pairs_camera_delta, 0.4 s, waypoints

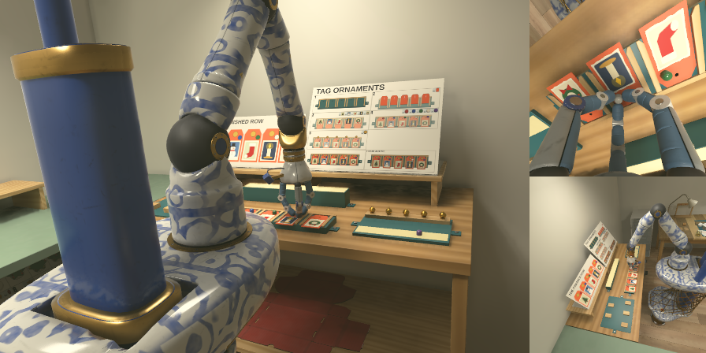R 93 98 1086, 9 97 24, -4 -24 97, 14, tips 0 -13 145, 13 8 146, -13 8 146. Base. Camera 1248, -9 -97 -24

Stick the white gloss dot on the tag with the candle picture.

position x=+0 y=-4 z=-2 rotation rx=-0.4 ry=+0.0 rz=-0.4 grip=+6 thumb thumb_x=+0 thumb_y=-5 thumb_z=+2 index index_x=+0 index_y=+0 index_z=+0 middle middle_x=-3 middle_y=+1 middle_z=+1 | base forward=+0 left=+0 turn_left=+0.0
